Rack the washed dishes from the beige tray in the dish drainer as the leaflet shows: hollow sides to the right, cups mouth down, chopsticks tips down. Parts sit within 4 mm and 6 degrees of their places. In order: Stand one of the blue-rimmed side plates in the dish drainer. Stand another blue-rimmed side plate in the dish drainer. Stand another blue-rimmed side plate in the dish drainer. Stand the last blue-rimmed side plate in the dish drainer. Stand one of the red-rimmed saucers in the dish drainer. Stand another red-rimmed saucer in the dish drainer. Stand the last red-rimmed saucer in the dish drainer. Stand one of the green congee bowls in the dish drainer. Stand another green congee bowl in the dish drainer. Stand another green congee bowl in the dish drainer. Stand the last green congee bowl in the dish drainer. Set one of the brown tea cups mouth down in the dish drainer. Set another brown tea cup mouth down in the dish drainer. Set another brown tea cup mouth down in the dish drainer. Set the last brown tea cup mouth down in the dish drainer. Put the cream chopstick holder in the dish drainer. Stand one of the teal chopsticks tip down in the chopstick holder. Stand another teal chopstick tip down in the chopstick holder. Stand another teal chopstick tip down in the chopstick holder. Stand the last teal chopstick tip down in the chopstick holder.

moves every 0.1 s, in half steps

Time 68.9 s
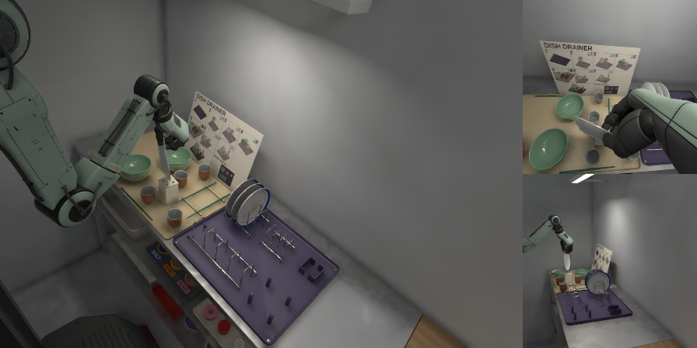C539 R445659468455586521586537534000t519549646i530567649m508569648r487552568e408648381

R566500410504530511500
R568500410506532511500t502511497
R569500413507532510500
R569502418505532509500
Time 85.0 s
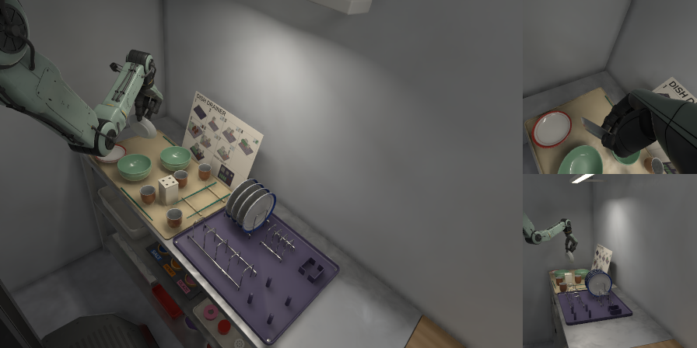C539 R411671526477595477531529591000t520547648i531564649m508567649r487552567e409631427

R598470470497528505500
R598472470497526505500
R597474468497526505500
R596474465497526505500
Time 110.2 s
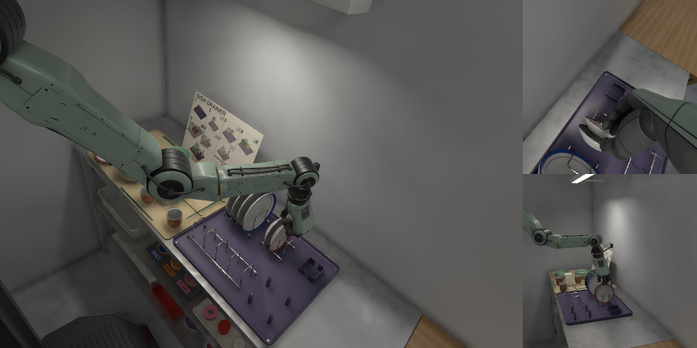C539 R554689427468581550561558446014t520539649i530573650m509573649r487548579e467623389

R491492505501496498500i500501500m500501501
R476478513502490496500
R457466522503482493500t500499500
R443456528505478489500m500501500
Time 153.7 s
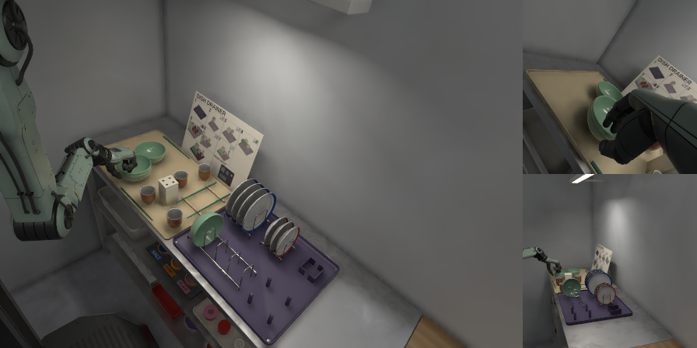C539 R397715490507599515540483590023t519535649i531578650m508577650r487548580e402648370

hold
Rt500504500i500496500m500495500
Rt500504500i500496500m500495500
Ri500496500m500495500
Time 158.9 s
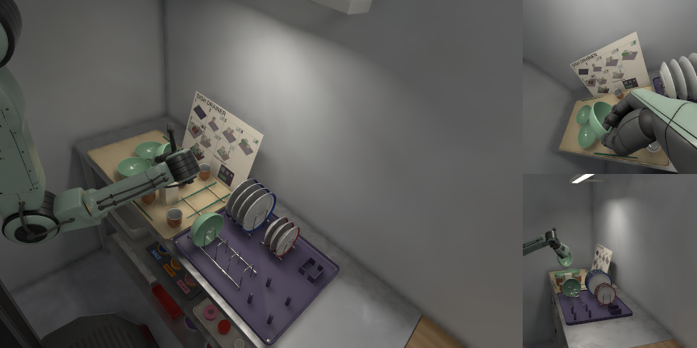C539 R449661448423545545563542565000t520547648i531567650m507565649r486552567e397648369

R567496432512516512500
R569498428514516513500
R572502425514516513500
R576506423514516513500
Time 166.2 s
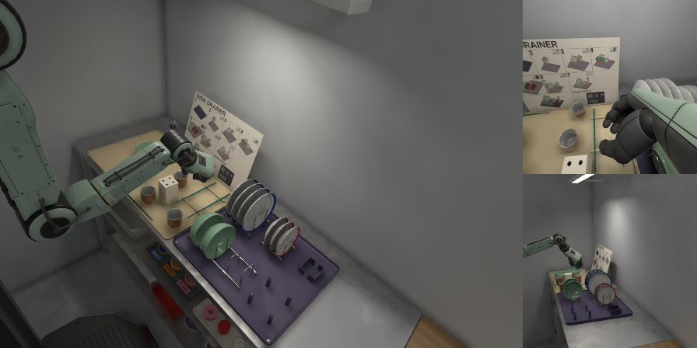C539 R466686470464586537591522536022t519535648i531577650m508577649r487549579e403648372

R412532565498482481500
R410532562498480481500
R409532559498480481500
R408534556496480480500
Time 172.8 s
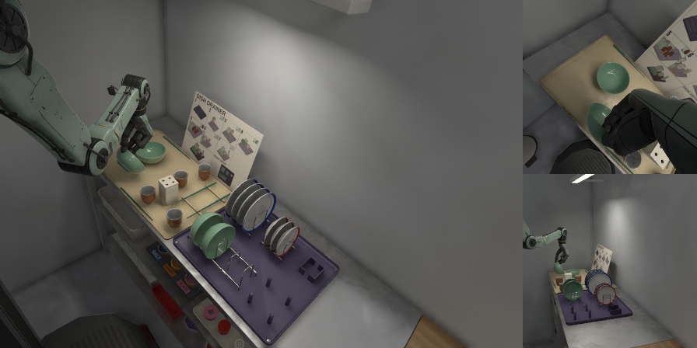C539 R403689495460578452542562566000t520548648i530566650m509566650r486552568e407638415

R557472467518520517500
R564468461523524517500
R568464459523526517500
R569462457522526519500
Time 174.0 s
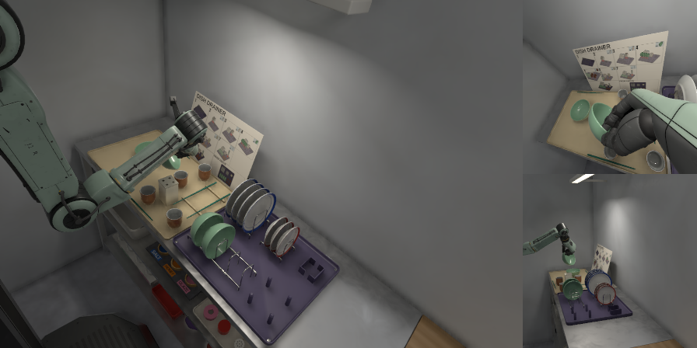C539 R447660466424560526559546566000t520548648i530566650m509564649r486552568e412647379

R568456435518522517500
R568458435519522516500
R567462432519520516500
R567468427519520516500
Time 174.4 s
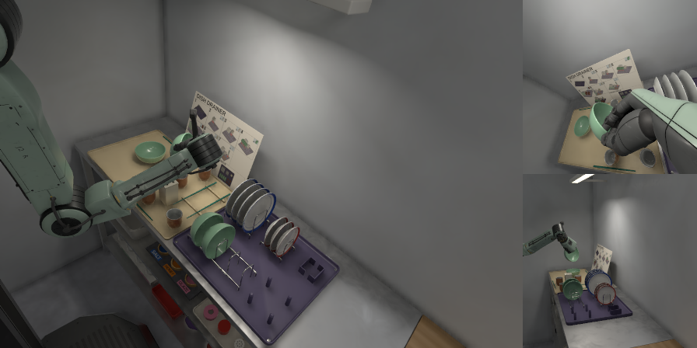C539 R462650452424545547565544562000t520547648i530566650m509564649r486552568e413648375

R567476427517520515500
R565484427516518514500
R560492429516514514500
R552500436513512510500
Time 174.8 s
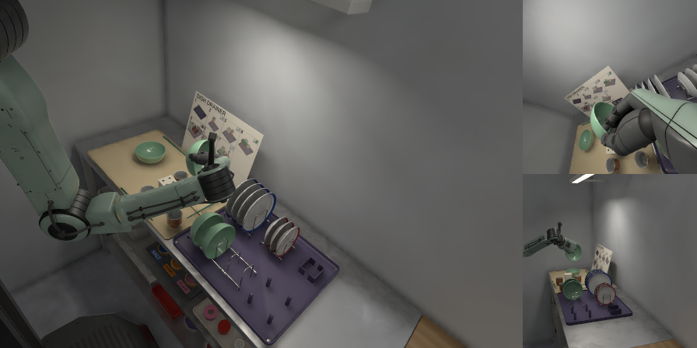C539 R477645436428529563569543558000t521547648i530566650m509564649r486552568e416647372

R549512437511512510500
R551522429513512510500
R551534422511512510500
R551546422509512509500
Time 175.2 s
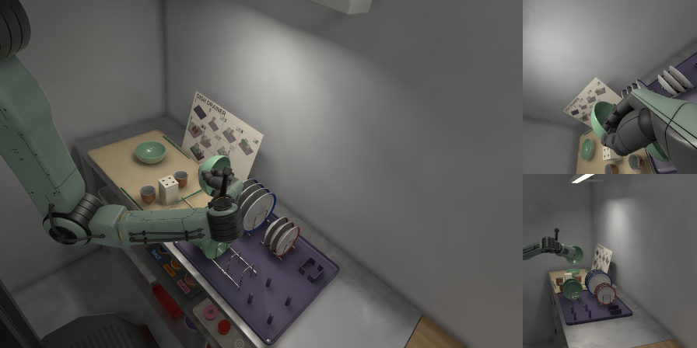C539 R488649421433518572571543555000t521547648i530566650m509563649r486552568e420647369

R547556427510510507500t500515495i499490496m499494497
R541566431508508506500
R535572439505506504500
R530572445503504504500
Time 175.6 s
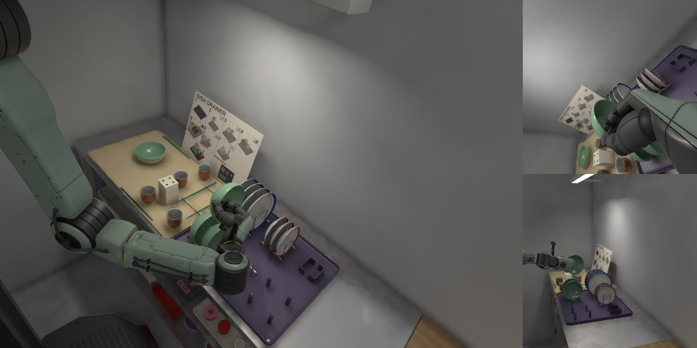C539 R498662405438509578573543553000t520547648i531566650m508563649r486552568e427645364

R525570452
R521564459500502500500
R518554466
R512542475498502499500
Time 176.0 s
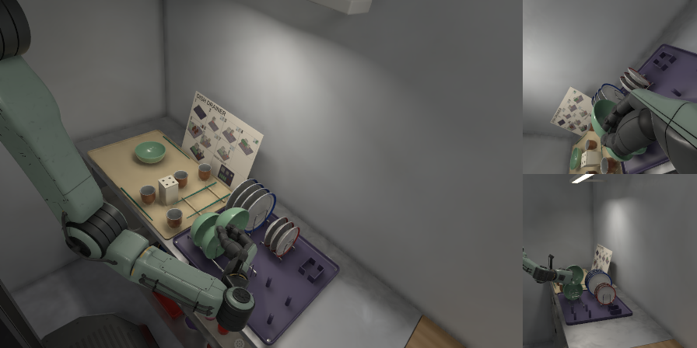C539 R503676396439507579573543553000t520547649i531566650m508563649r486552568e436642360

R505526485
hold
R500500500
hold
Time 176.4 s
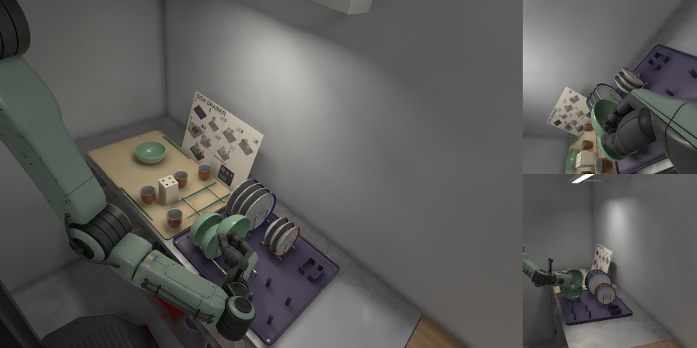C539 R504680394440508579574543552000t520547649i531566650m508563649r486552568e438641358

hold
R497512505503506504500
R497524512504514511500
R497530512496512514500
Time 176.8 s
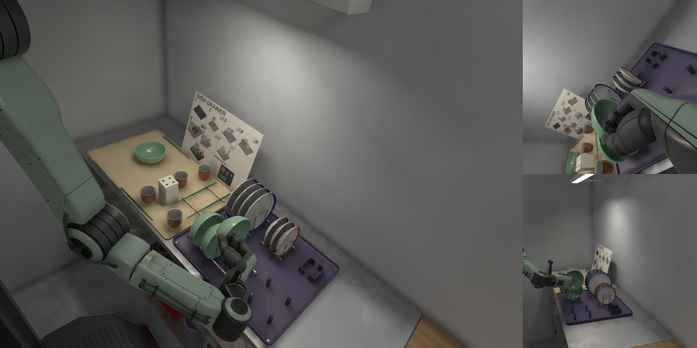C539 R504683395443505582575546549000t520547649i531566650m508563649r486552568e436642359

R502532510486506516500
R509530509476502522500
R515526509468500527500
R516522512462500529500t499516494m499495498
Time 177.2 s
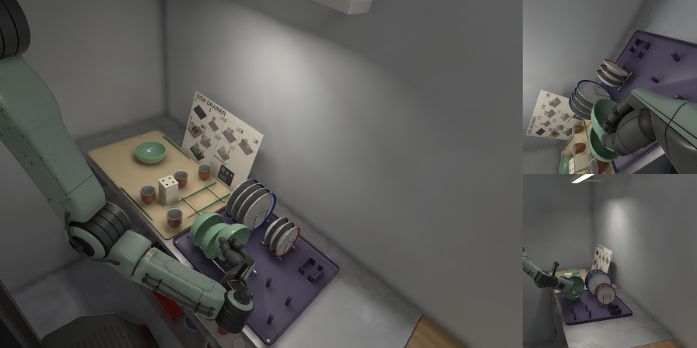C539 R506690397444510582566565537000t520547649i531566650m508563649r486552568e437641360

R515522516462502529500
R512522517466502526500
R510520516470500521500
R508520511478500514500
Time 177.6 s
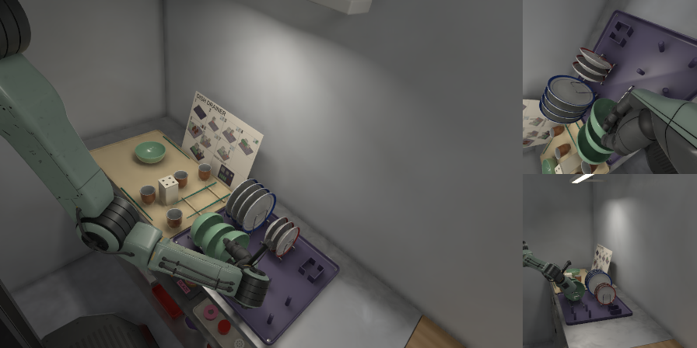C539 R508695400442520579551584517000t520547648i531565650m508564649r486552568e442640363

R505520504488500508500
R501512503495500502500
hold
hold
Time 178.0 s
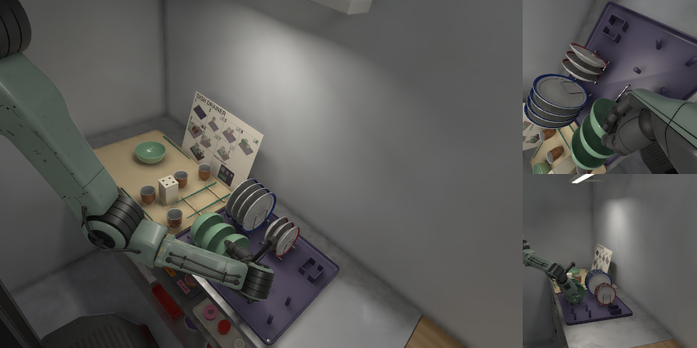C539 R509698401441522578548587511000t520547648i531565650m508564649r486552568e443639364

Rt500512496i499494498m500495498
Rt500504499i500498499m500498499
Rt500499500i500501500m500501500
hold
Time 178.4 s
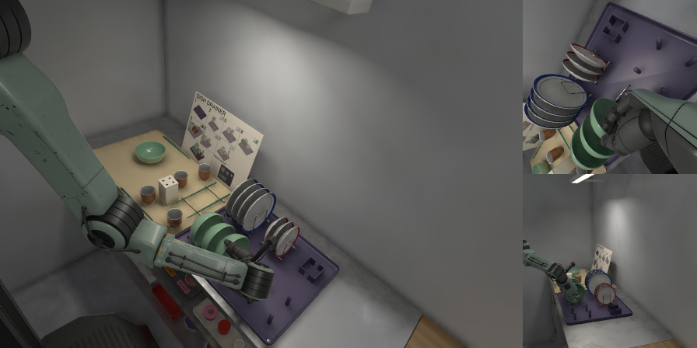C539 R509698401441522578548587511002t520545649i531567650m508565650r486552568e443639364

Rt500499500i500501500m500501500
Rm500501500
Rt500499500i500501500m500501500
hold
hold
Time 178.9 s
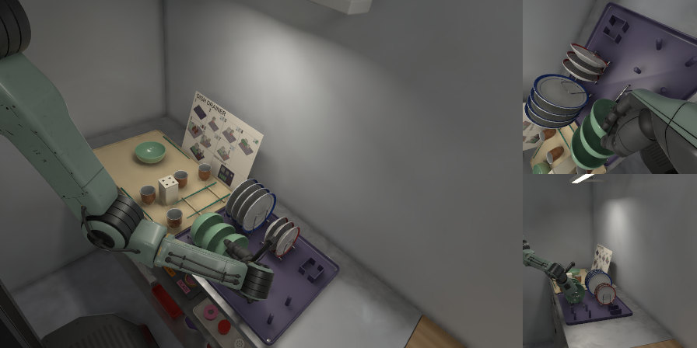C539 R509698401441522578548587511004t520544649i531568650m508567650r486552568e443639364

Rt500497500i499504500m500503500
Ri499504499
hold
Ri500501500m500502500r500499503
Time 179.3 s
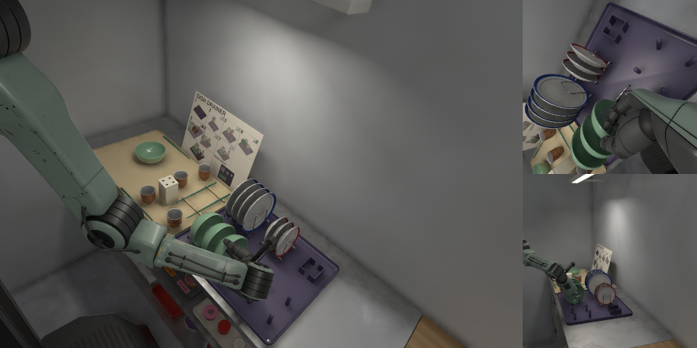C539 R509698401441522578548587512010t520541649i530572649m508569650r486552568e443639364

Rm500502500r500499506
Rt500499500m500503500r500499506
R502498496496502498500r500499506
R503496495494506495500t500498500i501501500r501499505
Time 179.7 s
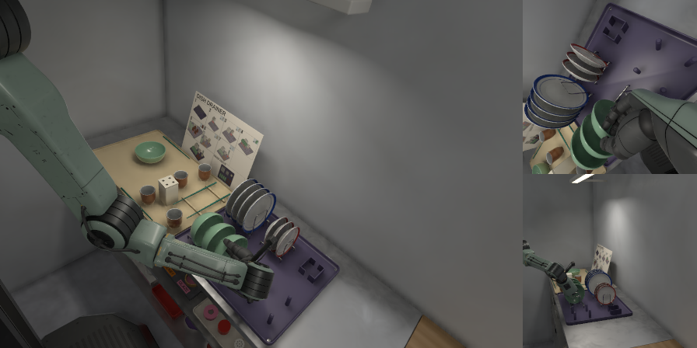C539 R509698401442524578549587510012t520541649i530572650m508572650r486550575e443640364

R504494491491508491500m500501500r501498505
R506490487488508488500
R507482481483510483500
R504476478480512482500
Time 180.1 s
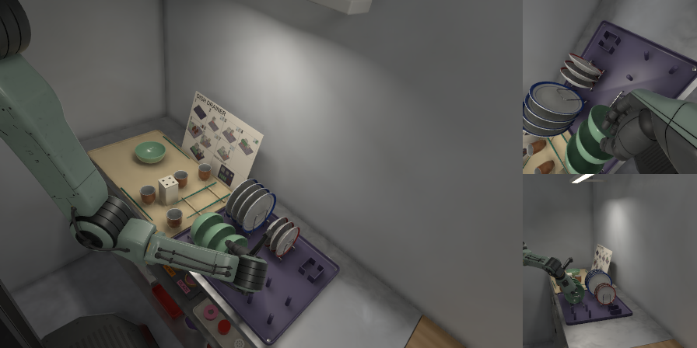C539 R511696398450537579557582498015t519539649i531573650m508573650r487548579e435642365

R500470480483512485500
R495472487489508490500
R496484494495504496500
hold
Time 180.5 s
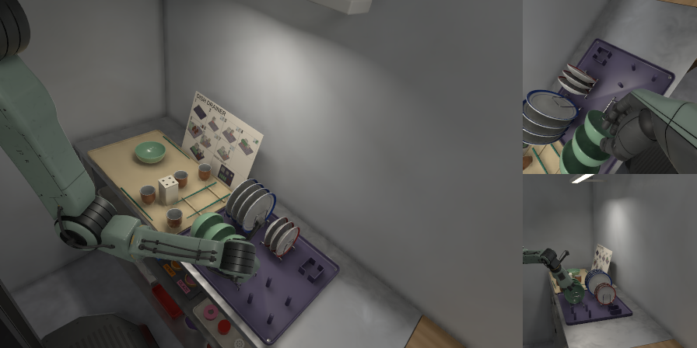C539 R511691394460548578564576486015t519539649i531573650m508573650r487548579e428645367

hold
R500500500
R499496502501498498500
R502478514498492490500
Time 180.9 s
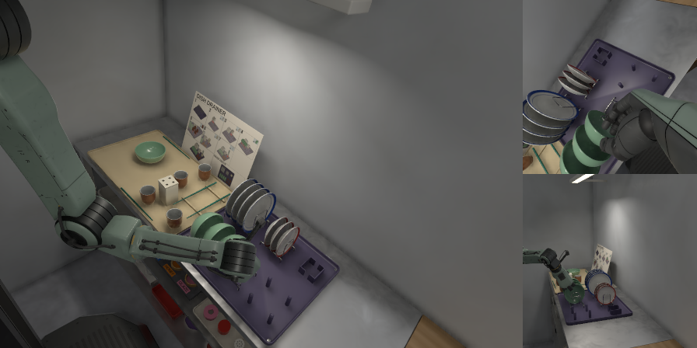C539 R511691395459548578564576487015t519539649i531573650m508573650r487548579e428645367

R504460529496484485500t500499500i500501500m500501500
R496452551495476478500
R484452572495472473500t500498500m500501500
R464462591495472473500i500501500m500501500
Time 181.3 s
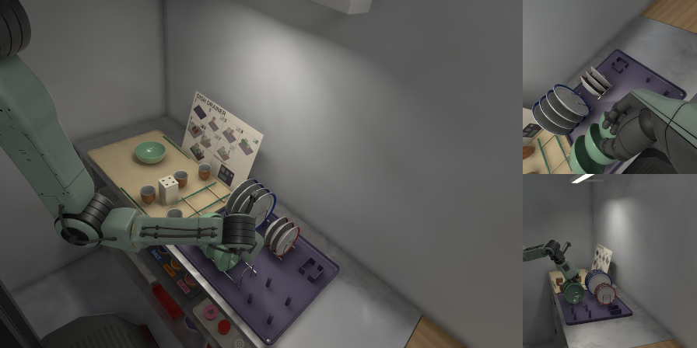C539 R510681405456558568577564495017t519538649i531574650m508574650r487548579e425645370

R449472604495472473500m500501500
R439486608495474473500t500499500i500501500m500501500
R432496608496476476500i500501500m500501500
R430504604497476479500m500501500
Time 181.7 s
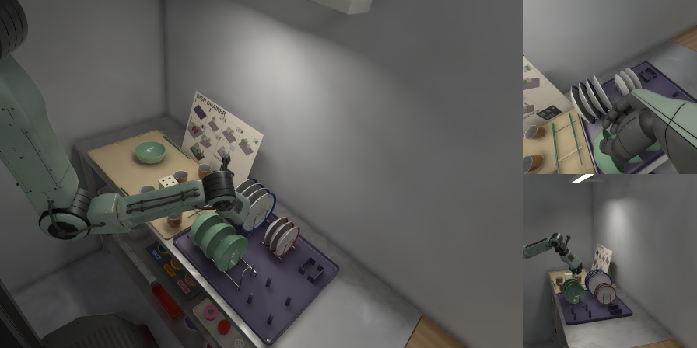C539 R497678428456571555588547509019t519537649i531575650m508575650r487548579e413648373

R429508601499478479500t500499500i500501500m500501500
R428514599498480481500m500501500
R428516597497482483500i500501500
R428518592499484484500m500501500
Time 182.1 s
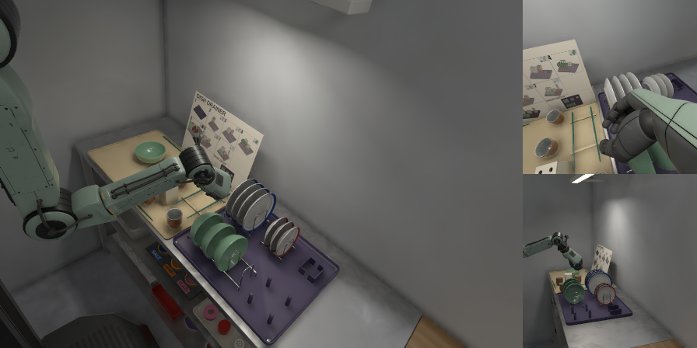C539 R482681450459579545591534523021t519536649i531576650m508576650r487548579e404648372

R428520588499484484500
R429520586499484484500t500499500i500501500m500501500
R429524586499484484500
R426526587499484484500
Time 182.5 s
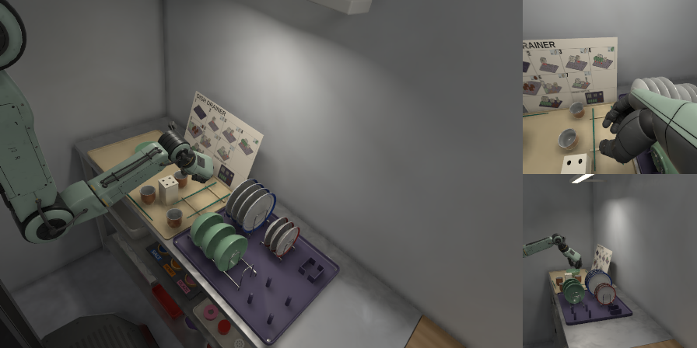C539 R466686469465585538591522534023t519535649i531577650m508577650r487548579e402648371

R424526588499484484500
R422528587497482483500
R419530588497482483500
R418530590497480483500
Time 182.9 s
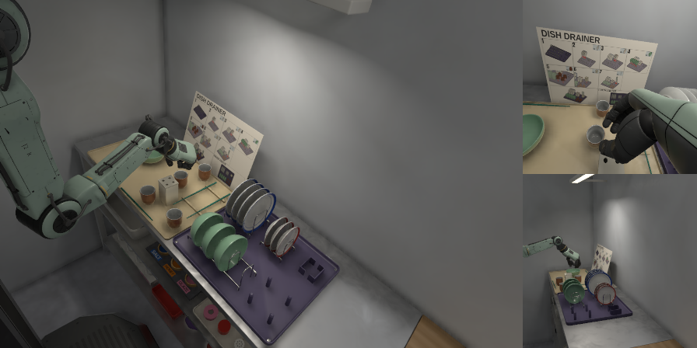C539 R449692488472591532588511546023t519535649i531577650m508577650r487548579e404648375

R415532588495480482500
R413532587496480480500
R412534585497478479500
R409534581497476479500
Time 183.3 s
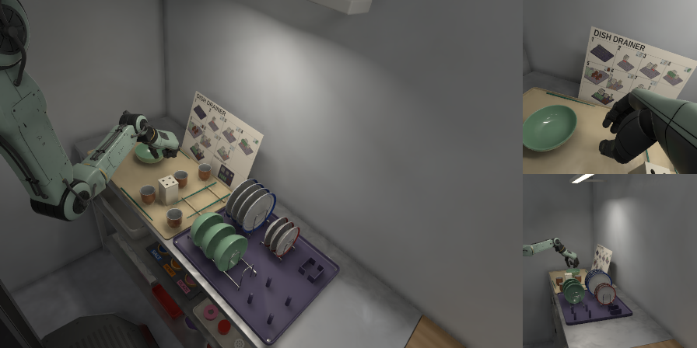C539 R430699507483595524581500559023t519535649i531577650m508577650r487548579e405647387

R406534578496474476500
R406534569493470472500
R411530554492468470500
R426522532494470471500
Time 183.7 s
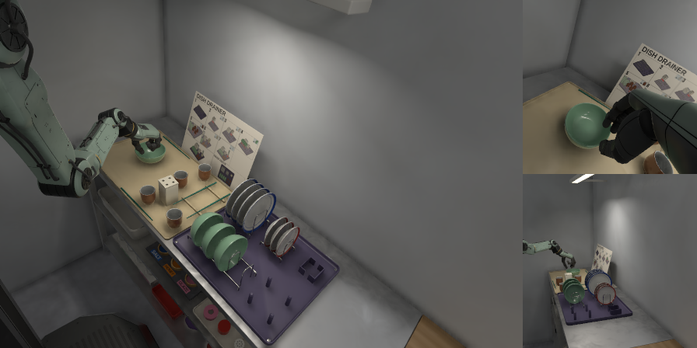C539 R410706522499599516564488576023t519535649i531577650m508577650r487548579e400644401

R449514509496476476500
R472508498498484486500
R491504496500492496500
R501502498
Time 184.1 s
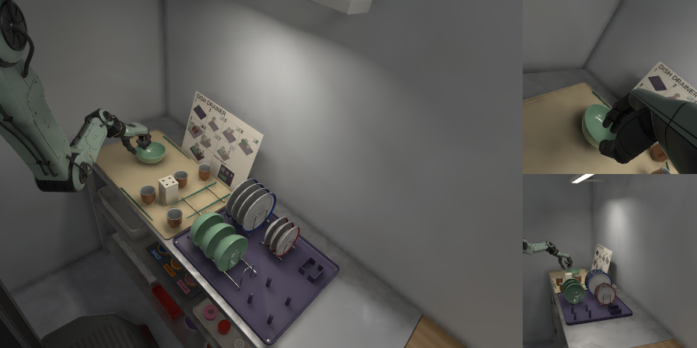C539 R403708523509598515552482584023t519535649i531577650m508577650r487548579e398643402

hold
hold
R500516500
R500534500
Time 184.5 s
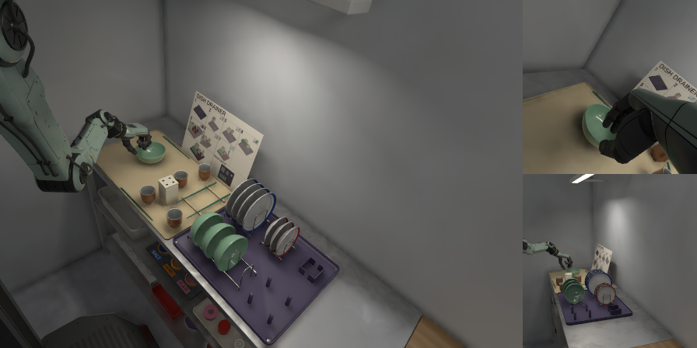C539 R403710523509598515552483584023t519535649i531577650m508577650r487548579e398643403

R500540500
R502538501
R503528504
R503516504
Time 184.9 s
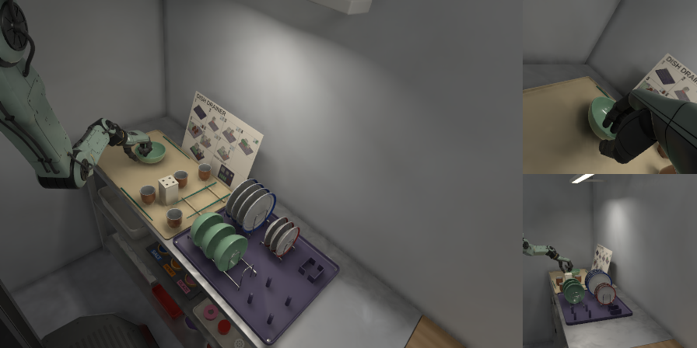C539 R403718523509598515552483584023t519535649i531577650m508577650r487548579e397642405

R502506501
R502502501
hold
R500500500t500504500i500496500m500496500
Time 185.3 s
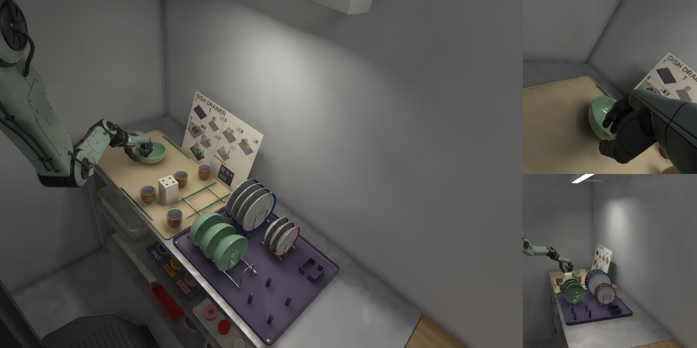C539 R404719524509598515552482584023t519535649i531577650m508577650r487548579e397642406

Rt500506500i500495500m500495500
Ri500495500m500495500
Rt500505500i499495500m500495500
Rt500505500i499495500m500495500
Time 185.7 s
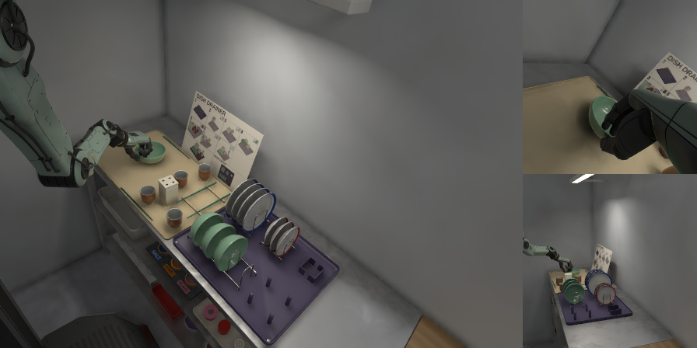C539 R404719524509598515552483584011t519541649i531572650m508572650r487548579e397642406

Rt500505500i500494500m500495500
Rt500505500i500494500m500495500
Rt500505500i500494500m500495500
Rt500501499i500498499m500499499
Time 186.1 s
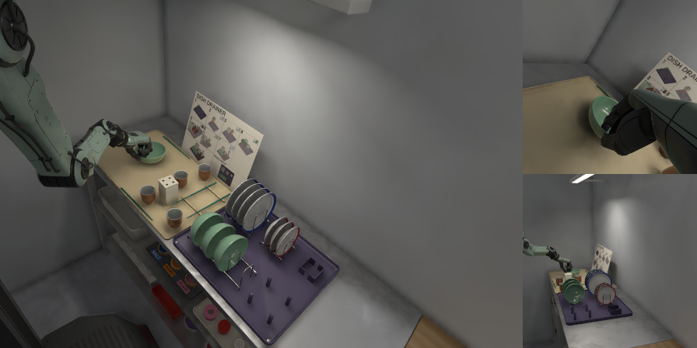C539 R404719524509598515552482584001t519545649i531565651m508566651r487548579e397642406

Rt501508497i499497498m500497498r500500499
Rt502514494i498494497m499494496r500500496
Rt502519493i498492497m499492496
Rt502517494r500500496
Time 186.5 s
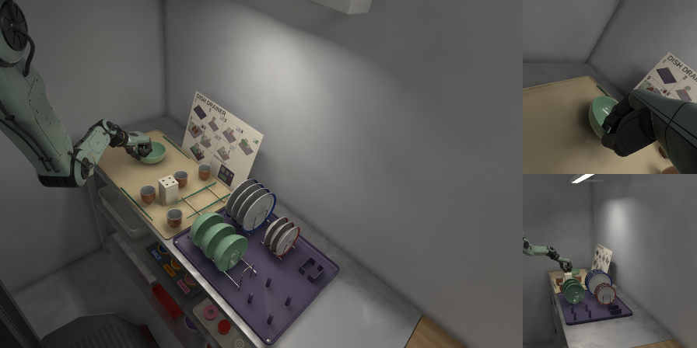C539 R404719524509598515552483584000t519547648i530565650m508566649r487548576e397642406

Rr500500497
Rr500500497
Rr500500497
Rr500501497
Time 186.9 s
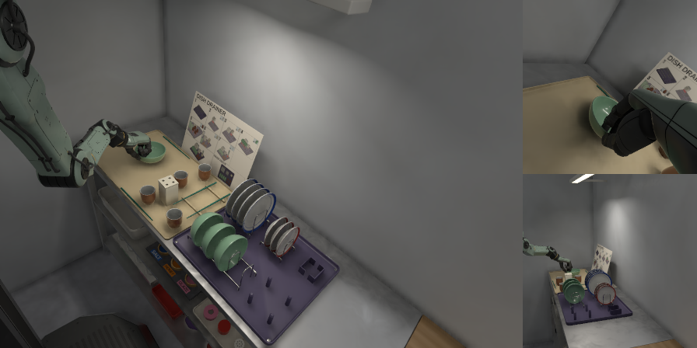C539 R404719524509598515552482584000t519547648i530565650m508566649r487548572e397642406

R500494500498500499500
R500482500496500500500r500501497
R501470503491500505500
R505466504487500509500
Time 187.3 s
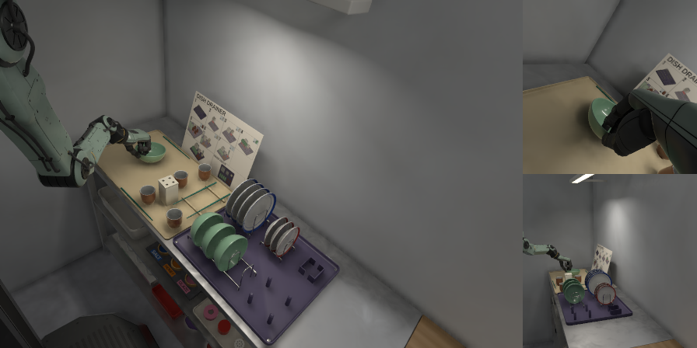C539 R404715523508599512552486584000t519548648i530565650m508566649r487550569e398642406

R506462507481500513500r499502499
R506460511473500516500
R507460514469500519500
R509462518468500521500
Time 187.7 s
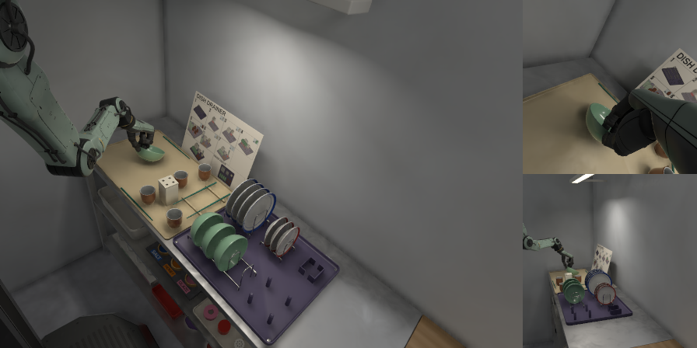C539 R404707525496600493553508585000t519548648i531565650m508566650r486551568e400638415

R511466518469500519500
R511466518469500519500
R512466517469500519500
R510466516469500519500
